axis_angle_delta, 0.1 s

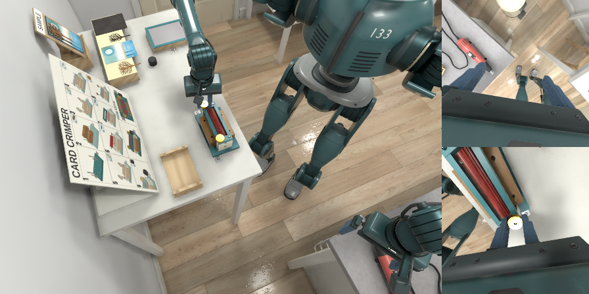R 358 -291 89, 0 -1 -100, 71 -71 0, 25. L 498 299 202, 0 0 -100, 0 -100 0, 110. Base. Camera 761 78 832, -37 -27 -89, -61 79 1

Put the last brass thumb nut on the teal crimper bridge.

right position: 0.1 0.0 -0.1; rotation: 0.00 -0.03 -1.00 18.0; gripper: 0.0
left position: 0.0 0.0 0.0
base: 0.0 0.0 0.0
